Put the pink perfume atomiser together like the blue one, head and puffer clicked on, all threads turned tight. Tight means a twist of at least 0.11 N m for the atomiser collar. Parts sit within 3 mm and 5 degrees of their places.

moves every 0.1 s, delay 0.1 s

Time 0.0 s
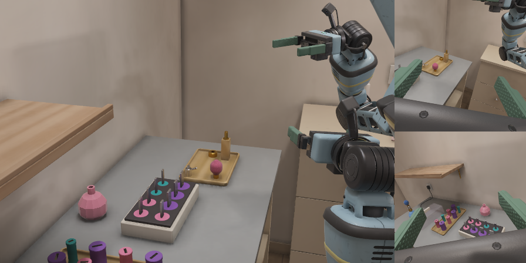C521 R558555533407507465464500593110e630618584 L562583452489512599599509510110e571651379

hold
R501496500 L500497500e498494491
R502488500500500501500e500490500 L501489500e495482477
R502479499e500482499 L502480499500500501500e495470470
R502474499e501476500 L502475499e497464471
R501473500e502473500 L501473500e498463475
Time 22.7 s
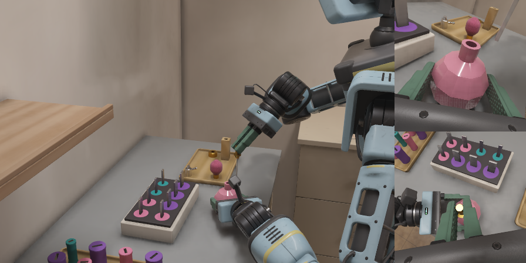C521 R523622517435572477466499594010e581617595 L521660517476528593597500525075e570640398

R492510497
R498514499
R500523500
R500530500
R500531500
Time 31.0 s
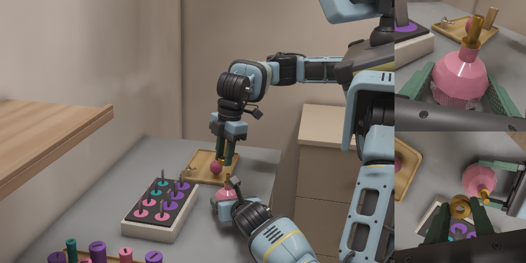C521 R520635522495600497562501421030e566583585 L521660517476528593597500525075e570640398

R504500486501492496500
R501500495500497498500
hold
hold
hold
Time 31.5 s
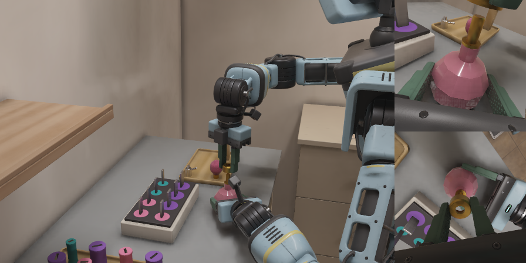C521 R522636516500600499570499429030e565583580 L521660517476528593597500525075e570640398

R500505500
R500510499
R500512499501500500500
R500513500
R500515500
R500516501
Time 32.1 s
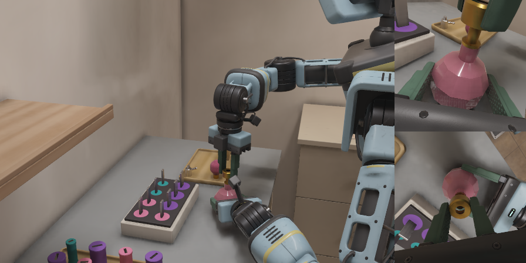C521 R522641516500600500570499429030e565586580 L521660517476528593597500525075e570640398

R500513500
R500510500
R500506500
hold
hold
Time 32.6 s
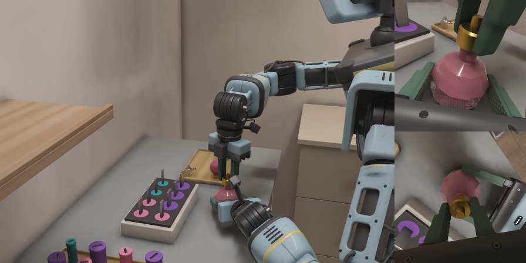C521 R522645516500600499570499429030e566588579 L521660517476528593597500525075e570639398

R500503500
R500501500
hold
R501501500
R501503500
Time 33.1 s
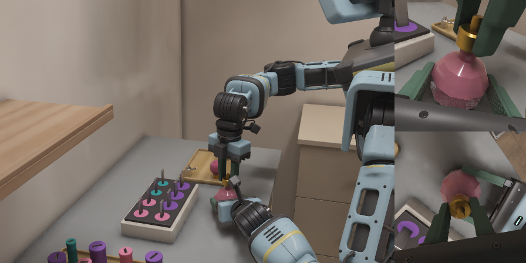C521 R522646516500600500570500429030e566588580 L521660517476528593597500525075e570640398

R500504500
R500503500
hold
hold
R500502500500524500500
R500502500499547500500
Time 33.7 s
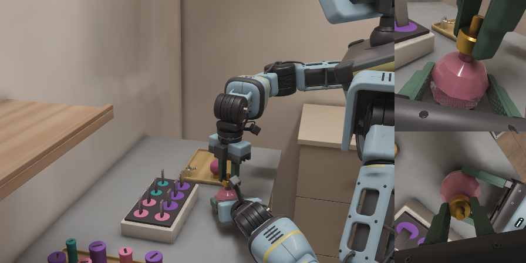C521 R522646516500600500561500420030e566589580 L521660517476528593597500525075e570639398

R500502500499557500500
R500502500500558500500
R499502500500558500500
R499502500499558500500
R499501500499558501500
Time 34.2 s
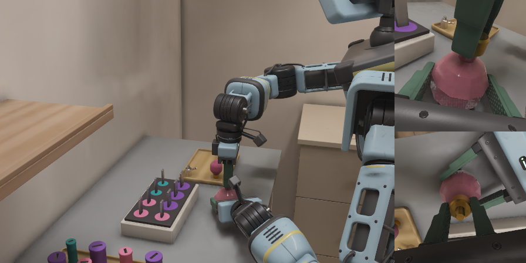C521 R522646516501600500461500408030e566591579 L521660517476528593597500525075e570639398

R499501500500558501500e502510500
R499501500499558501500
R499501500499558501500
R500501500500558501500
R499501500500559501500
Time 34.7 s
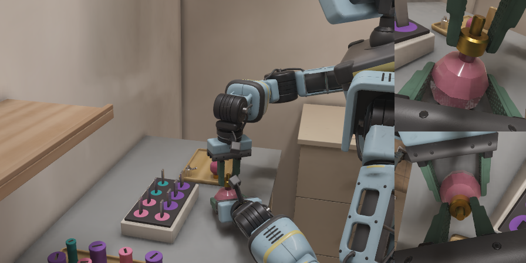C521 R522646516501600500401501489030e567595579 L521660517476528593597500525075e570640398

R499501500499558501500
R500501500499558501500
R500500500500558501500
R500500500500558501500e503511497
R499500500500558501500
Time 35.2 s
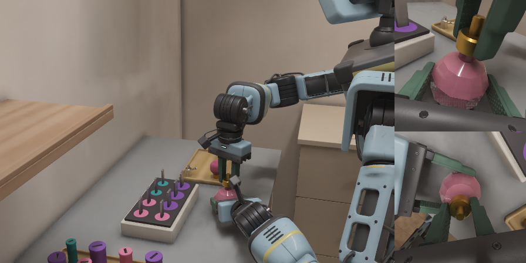C521 R522647516501600499442501581030e568600578 L521660517476528593597500525075e570639398

R499500500500558501500
R500500500500557501500
R500499499500557501500
R500499499500557500500
R500499499499557500500
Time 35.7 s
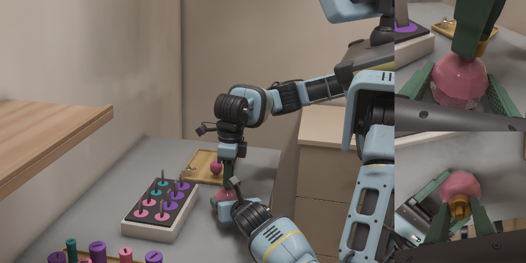C521 R522647516500600500543500590030e569605576 L521660517476528593597500525075e570639398

R500499499499557501500e504514493
R499499499499557501500
R499499499499558500500
R499499499499558500500
R499498499499557501500
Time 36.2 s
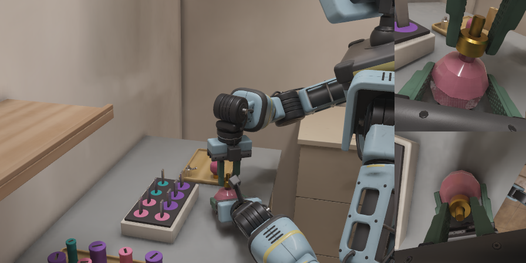C521 R522647516501600500600499506030e571612572 L521660517476528593597500525075e570639398

R499498499499553501500
R499498499499534501500
hold
hold
hold
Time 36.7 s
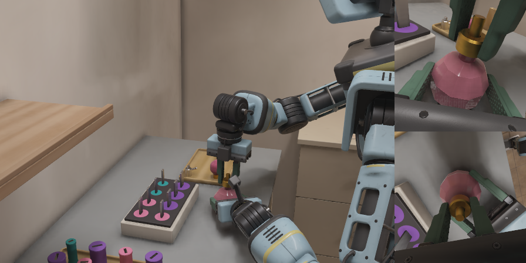C521 R522647516501600500590499457030e573615569 L521660517476528593597500525075e570639398

R499499499499497501510
R500499499500491501500e497494506
R500499499500472500500e490475518
R501501501500453500500e489467522
R501501502500444500500e491467518
R501501501500442499500
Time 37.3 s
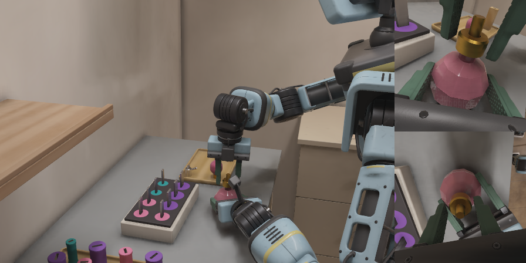C521 R522647516500600499600500504040e569603576 L521660517476528593597500525075e570639398

R500501501501443499500
R500500500500443500500
R501500501500443500500
R500500501500442500500
R500500501500442500500
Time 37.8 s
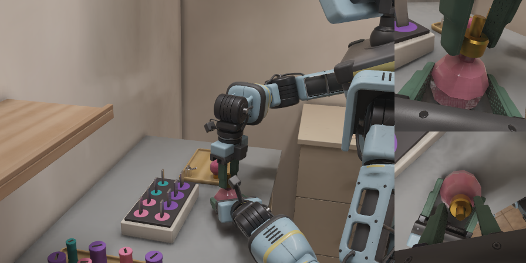C521 R523647516500600499545500589040e567597579 L521660517476528593597500525075e570639398

R500500501500443500500
R500500501501443500500
R499500500500443500500
R500500500500442500500
R500500500500442500500
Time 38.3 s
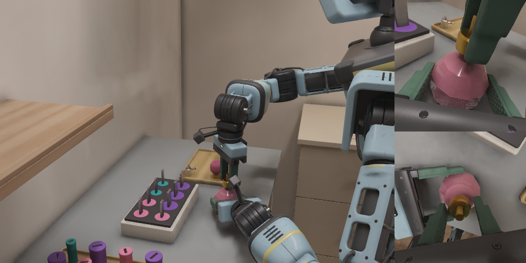C521 R522647516500600499444501583040e567593580 L521660517476528593597500525075e570639398

R500500500500443500500
R500500500501443500500
R500500500501442500500
R500500499500442499500
R499500500500443499500
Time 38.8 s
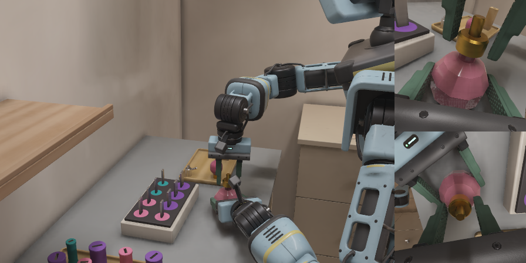C521 R522647516500600500400500491040e566589580 L521660517476528593597500525075e570639398

R499500500500443500500
R500500500500443500500
R500500500500443500500
R500500500500443500500
R500500500500442500500
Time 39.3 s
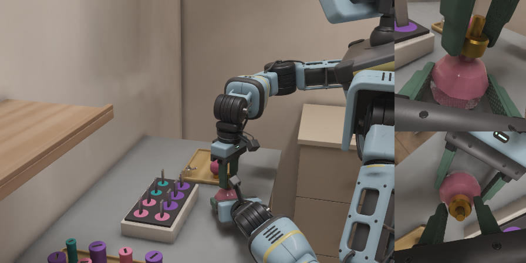C521 R522647516500600499459499409040e566587580 L521660517476528593597500525075e570639398

R500500500501442500500
R500500500501443500500
R500500499500443500500
R500500500500447499500
R501500500500466499500
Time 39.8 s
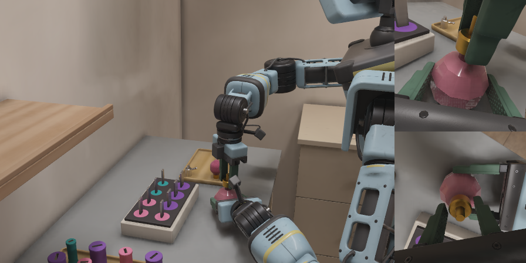C521 R522647516500600499559499420040e565585580 L521660517476528593597500525075e570639398

R501500500500487500500
hold
hold
R499500500500503500487
R499500500500509500500
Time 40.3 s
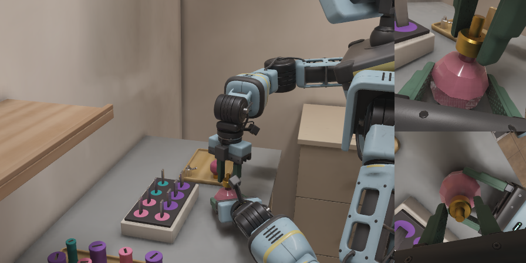C521 R522647516500600499574499433040e565585580 L521660517476528593597500525075e570639398

R500500500500527500500
R500500500500546500500
R500500500500555500500
R500500500500556500495
R500500500500556500500
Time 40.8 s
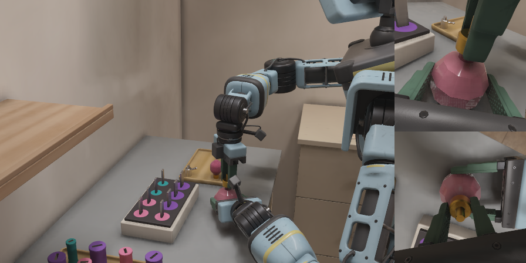C521 R522647516500600499515499401031e565586580 L521660517476528593597500525075e570639398

R499500500500556500500
R499500500500556500500
R500500501500556501500
R500500501500556501500e501508501
R500500501500557500500
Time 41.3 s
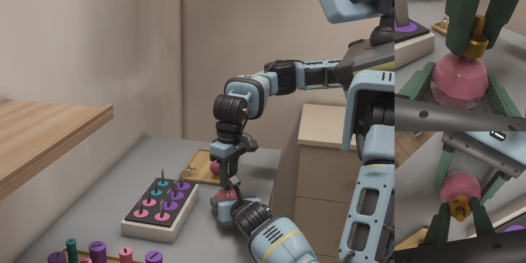C521 R522647516500600499422500437031e566588580 L521660517476528593597500525075e570639398

R500500501500557500500
R500500501500556501500
R500500501500556501500
R500500500500557500500
R500500500500556500500
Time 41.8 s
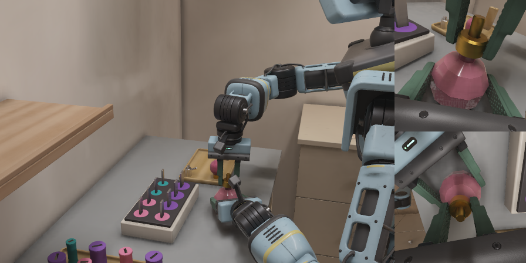C521 R522647516500600499407501536031e566591580 L521660517476528593597500525075e570640398

R500500500500556501500
R500500500500556501500
R500500500500556500500
R500499500500557500500
R501499500500557500500
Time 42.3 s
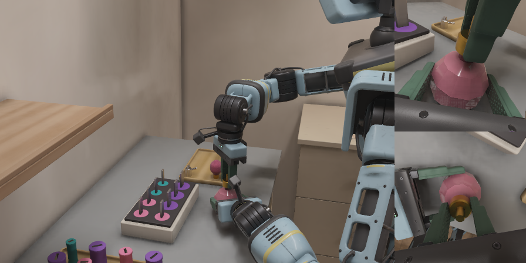C521 R522647516501600499483501599031e567595579 L521660517476528593597500525075e570639398

R501499500500556500500
R500499499500556500500
R500499499500556500500
R500499499500556500500
R500499499500557500500
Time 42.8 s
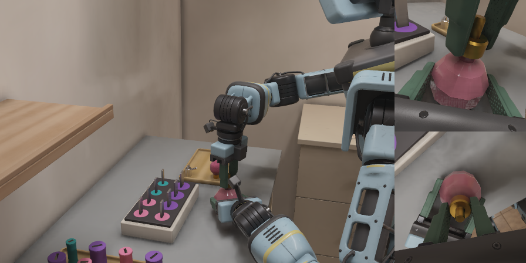C521 R522647516500600499577500564031e568598578 L521660517476528593597500525075e570639398

R500499499500557500500e503512496
R500499499499556501500
R500499499499552501500
R499499499500533500500
R500499499500512500500
